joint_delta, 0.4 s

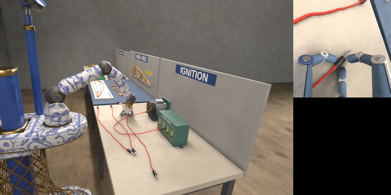R joints -15 57 1 88 -116 -42 117, 564 302 11, 2 64 -77, 90 33 30, 29, tips 0 -23 133, 20 11 133, -19 12 132. Torso joints 585. Base. Camera 198 -1091 625, 35 89 -30, 93 -35 7

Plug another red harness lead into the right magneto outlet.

R505506504496502497488490t500505500i495498500m503497500 B500500500
